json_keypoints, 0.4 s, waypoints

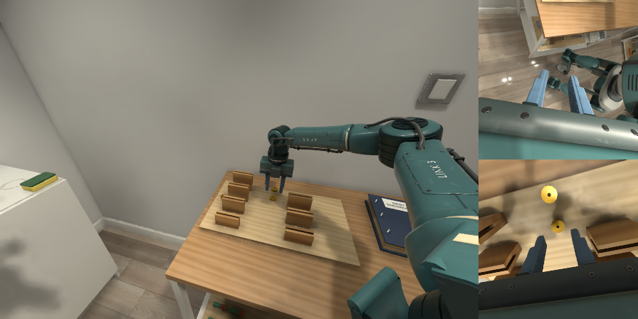R 516 -413 852, 0 -1 -100, -70 -71 1, 40. L 399 208 1132, -6 -56 -83, -91 -32 27, 32. Base. Head -28 30. Camera 109 -43 1281, 76 -41 -50, -48 -88 0
{"right": {"points": [516.2, -412.4, 972.1, 536.7, -391.7, 851.8, 494.6, -434.4, 852.3]}, "left": {"points": [405.8, 275.4, 1231.8, 375.4, 200.1, 1139.7, 422.9, 216.7, 1125.3]}, "base": [0.0, 0.0, 0.000], "head": [-0.497, 0.520]}

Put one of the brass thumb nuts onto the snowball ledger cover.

{"right": {"points": [517.8, -415.8, 928.7, 539.9, -396.2, 808.6, 495.0, -436.1, 808.9]}, "left": {"points": [405.9, 275.2, 1231.4, 375.5, 199.9, 1139.3, 423.0, 216.5, 1124.9]}}
